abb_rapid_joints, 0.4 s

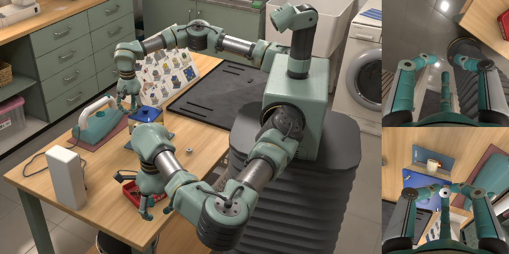R joints 100 14 -113 56 -99 94 -148, 636 -128 167, 0 0 -100, 93 -37 0, 20, tips 0 -18 145, 16 9 146, -15 8 146. L joints 116 82 -105 127 -121 119 -40, 336 403 225, 0 0 -100, 71 -70 0, 37, tips 0 27 146, 23 -13 146, -23 -13 146. Torso joints 433. Base. Camera 14 1153 1060, 23 -79 -57, -96 -28 0
T_ROB_R: MoveAbsJ [100.0,13.9,-112.8,56.0,-98.6,94.2,-148.2], vmax, fine, tool0;
T_ROB_R: g_MoveTo 19.7;
T_ROB_R: Set_thumb [0.0,-18.4,145.5];
T_ROB_R: Set_index [15.7,9.1,145.8];
T_ROB_R: Set_middle [-14.8,8.2,146.1];
T_ROB_L: MoveAbsJ [116.4,82.0,-105.2,126.9,-121.2,119.2,-39.9], vmax, fine, tool0;
T_ROB_L: g_MoveTo 37.4;
T_ROB_L: Set_thumb [0.0,26.9,146.2];
T_ROB_L: Set_index [23.0,-13.1,146.3];
T_ROB_L: Set_middle [-23.3,-13.3,146.5];
Set_torso [433.1];
Set_base [0.0,0.0,0.0];

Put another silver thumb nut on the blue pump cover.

T_ROB_R: MoveAbsJ [99.5,13.9,-112.8,55.9,-98.7,93.8,-148.0], vmax, fine, tool0;
T_ROB_R: g_MoveTo 5.0;
T_ROB_R: Set_thumb [0.0,-5.4,139.0];
T_ROB_R: Set_index [-1.1,-0.9,136.7];
T_ROB_R: Set_middle [2.7,-2.6,135.7];
T_ROB_L: Set_thumb [0.0,26.3,146.2];
T_ROB_L: Set_index [23.0,-13.2,146.2];
T_ROB_L: Set_middle [-23.3,-12.7,146.4];
Set_base [0.0,-0.1,0.0];
